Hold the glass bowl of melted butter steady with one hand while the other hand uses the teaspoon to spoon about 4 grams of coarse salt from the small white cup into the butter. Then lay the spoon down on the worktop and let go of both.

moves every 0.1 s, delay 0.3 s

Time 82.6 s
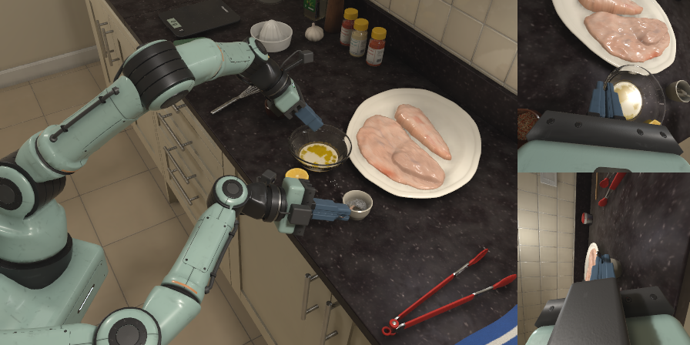C544 R545688411596527509478589460001e454678339 L537690479567574494510484402005e463618423

R496486493515500491500e500505483
R495486492512500493500e501500484
R496487493508500495500
hold
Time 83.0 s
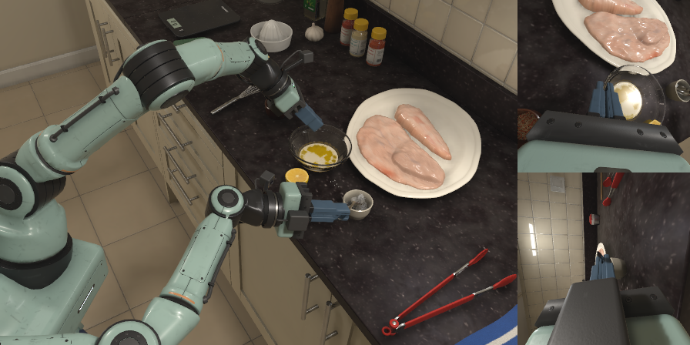C544 R544686410598518512486595473001e454682336 L537690479567574494510484402005e463618423

hold
R500499499
hold
hold
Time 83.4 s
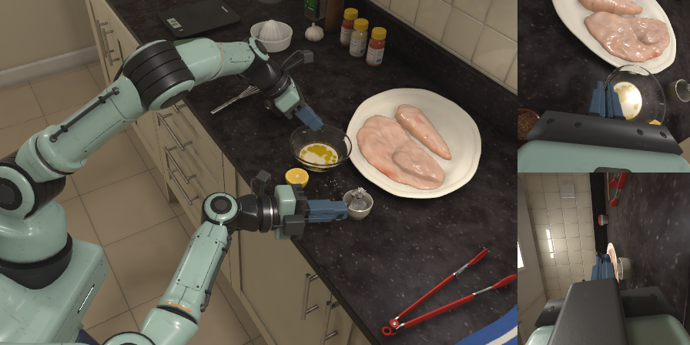C544 R543682408599510513492598483001e454682332 L537690479567574494510484402005e463618423

hold
R497498505
R493496512
R487493523500501500500
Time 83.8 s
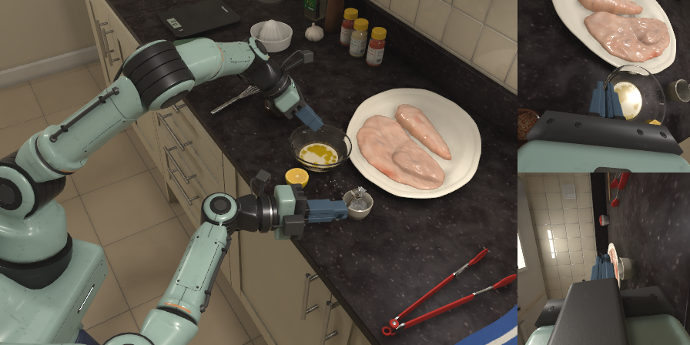C544 R543682408599510513493598484001e454682332 L537690479567574494510484402005e463618423

R481490532500502500500
R478489539499503501500
R476488542497503501500
R478489542494502502500
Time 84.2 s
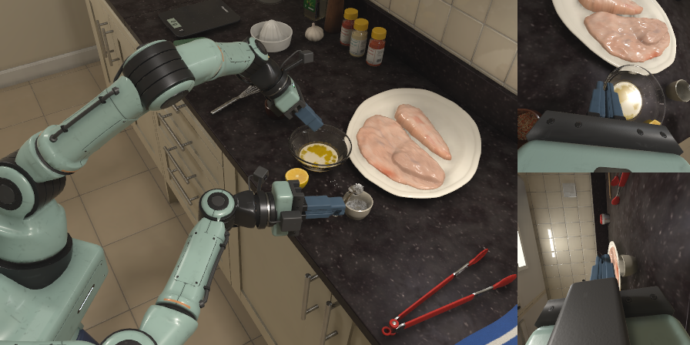C544 R541681410599510513493598484001e454681334 L537690479567574494510484402005e463618423

R479490542490500502500
R481491540487499503500e490483540
R483491538484498503500e489483539
R487492533482497503500
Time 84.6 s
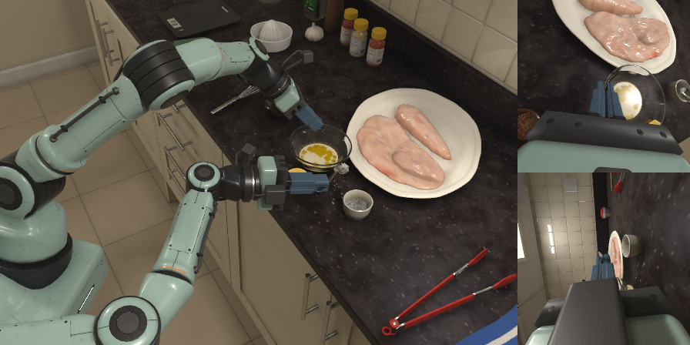C544 R534677423599511510491598481001e453677346 L537690479567574494510484402005e463618423

R492492528481494502500
R498492520480491501500
R502494515480489500500
R503494512479488500500
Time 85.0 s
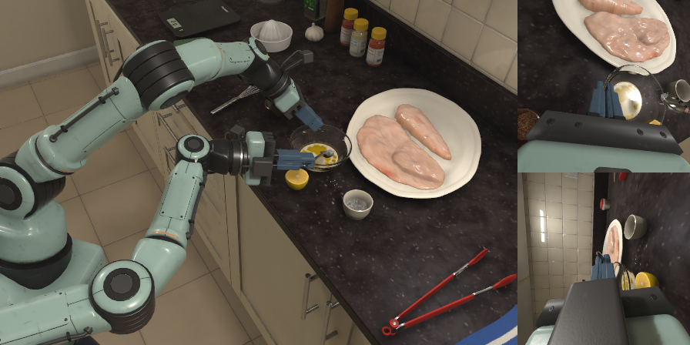C544 R529675435598516509488593466001e450672358 L537690479567574494510484402005e463618423

R504494512479488499500
R504494513479487499500
R504495513479487499500
R503496514479487500500
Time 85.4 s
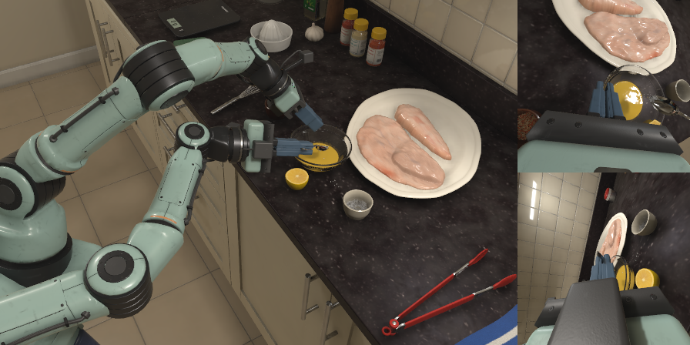C544 R528673441597519515492584446001e449667361 L537690479567574494510484402005e463618423

R503496515479488500500
R503497516479488500500e496490509
R503497516480488500500e495491510
R502497513483489500500e495492509
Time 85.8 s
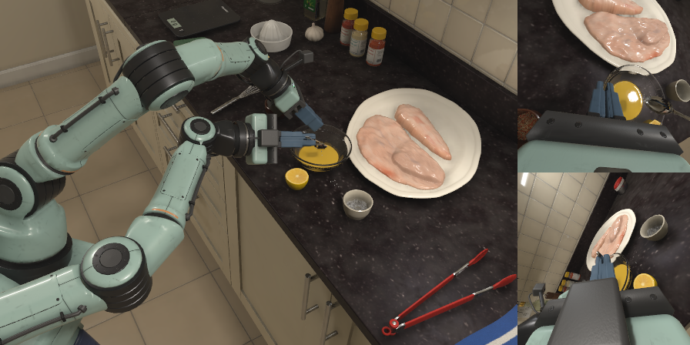C544 R530671445594523524501569427001e449662361 L537690479567574494510484402005e463618423

R503497509487491501500e496492507
R505493502492492502500
R508487494497493504500
R516481479503494507500
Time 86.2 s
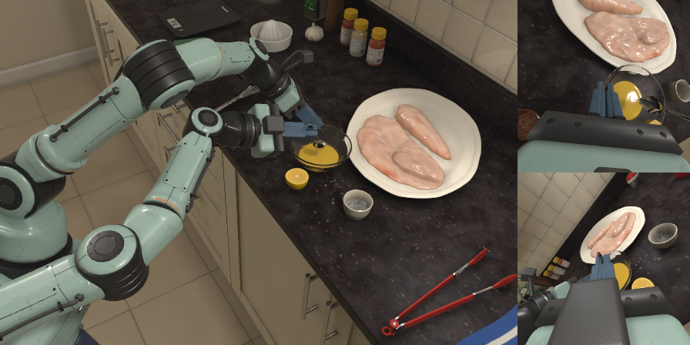C544 R531670450591529530511551415001e448659364 L537690479567574495510484402005e463617423

R522479466508494509500
R528484454511494511500
R532491445513494512500
R534502440513494512500e515511446
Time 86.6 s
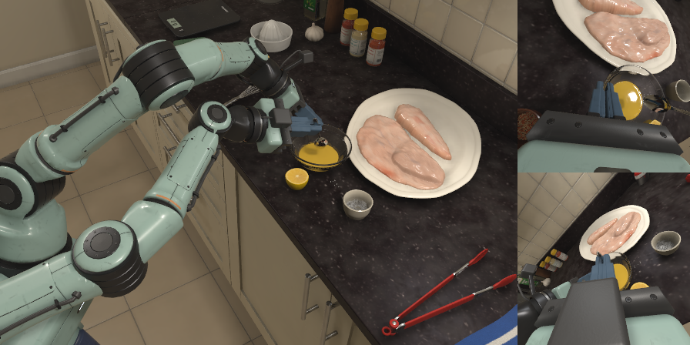C544 R533667449587534535517547413001e448656362 L537690479567574494510484402005e463618423

R535510439513494511500e512517449
R534517440513494511500e509521455
R532520444512494510500
R527518453511495509500
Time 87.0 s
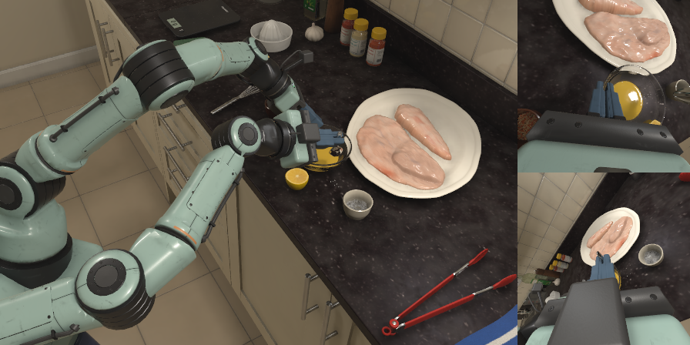C544 R542663433580540545515559421001e453655347 L537690479567574495510484402005e463618423

R520514465508496506500
R512508479505498504500
R506505490
hold
